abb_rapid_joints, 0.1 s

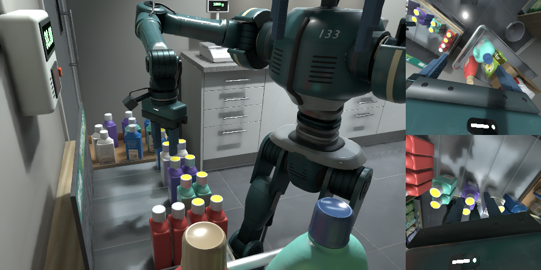R joints 105 40 -111 107 -83 75 57, 439 -157 174, 1 0 -100, 13 -99 0, 47. L joints 149 31 -125 83 -43 99 -141, 438 199 479, 0 0 -100, 0 100 0, 110. Torso joints 468. Base. Camera 834 409 529, -61 -67 -42, -74 67 1
T_ROB_R: MoveAbsJ [104.6,39.6,-111.0,107.3,-83.0,75.4,57.2], vmax, fine, tool0;
T_ROB_R: g_MoveTo 46.7;
T_ROB_L: MoveAbsJ [148.8,31.1,-125.2,82.5,-43.3,99.0,-140.6], vmax, fine, tool0;
T_ROB_L: g_MoveTo 110.0;
Set_torso [468.3];
Set_base [0.0,0.0,0.0];

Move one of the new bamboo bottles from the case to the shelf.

T_ROB_R: MoveAbsJ [107.4,51.7,-113.9,117.7,-85.3,76.2,48.1], vmax, fine, tool0;
T_ROB_L: MoveAbsJ [148.9,31.1,-125.2,82.5,-43.3,99.0,-140.6], vmax, fine, tool0;
